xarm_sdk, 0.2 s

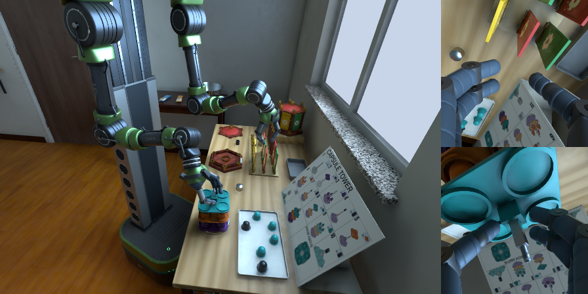R 486 -168 141, 44 31 -84, -22 95 23, 30, tips 0 -24 145, 12 24 146, -12 23 146. L 521 217 203, 9 -9 -99, 67 74 -1, 30, tips 0 24 146, 12 -23 146, -12 -23 147. Base. Camera 809 -675 722, -44 73 -53, 85 53 3
right.set_servo_cartesian([486.1, -167.7, 140.6, 165.0, 29.1, -174.1])
right.set_gripper_position(204)
right.move_thumb(0.0, -24.0, 145.2)
right.move_index(11.5, 23.7, 146.3)
right.move_middle(-11.5, 22.9, 146.2)
left.set_servo_cartesian([520.6, 217.0, 202.6, -179.7, 7.2, 137.8])
left.set_gripper_position(202)
left.move_thumb(0.0, 24.1, 145.6)
left.move_index(11.5, -22.9, 146.2)
left.move_middle(-11.5, -23.0, 146.6)
base.move(0.0, 0.0, 0.0)

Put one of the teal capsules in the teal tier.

right.set_servo_cartesian([495.7, -162.4, 155.9, 165.7, 27.6, -172.3])
right.set_gripper_position(207)
right.move_thumb(0.0, -24.7, 146.0)
right.move_index(11.5, 24.4, 146.3)
right.move_middle(-11.5, 22.9, 147.0)
left.set_servo_cartesian([520.6, 216.9, 202.7, -179.7, 7.2, 137.8])
left.set_gripper_position(204)
left.move_thumb(0.0, 23.7, 145.8)
left.move_index(11.5, -23.1, 146.1)
left.move_middle(-11.5, -23.4, 146.7)
base.move(0.1, 0.0, 0.0)
